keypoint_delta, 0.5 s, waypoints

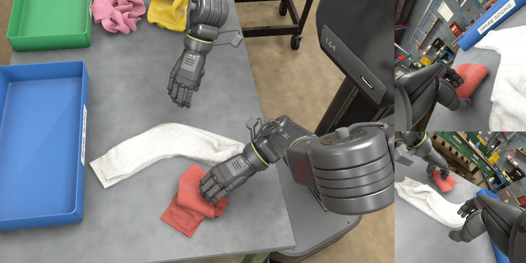R 7 705 536, 0 100 0, -43 0 -90, 40, tips 13 13 104, 17 66 105, 4 66 106, -10 66 102, -23 68 92. L 62 785 336, -28 95 -14, 85 31 43, 36, tips 13 -15 104, 18 -63 105, 3 -64 105, -11 -64 102, -23 -66 92. Base. Camera 1626, 3 85 53, 100 -3 0

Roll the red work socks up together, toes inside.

R500500499502500505498500497t500499500l500500500 L498502497488496495512505507t500493500i500507500m500507500r500511500l500509500
